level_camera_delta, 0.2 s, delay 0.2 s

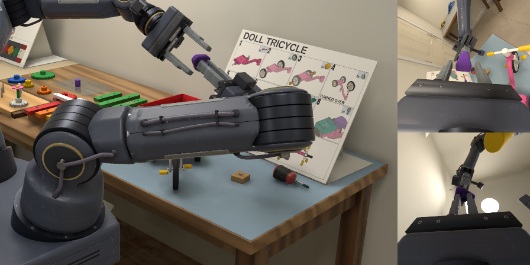R 27 358 1325, -67 -43 61, -61 -16 -78, 15. L 5 345 1348, 69 41 -60, -59 79 -14, 54. Base. Camera 618, 1 36 93, 100 -3 0

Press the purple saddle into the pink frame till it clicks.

R500500500500500500492 L505504496499500499474
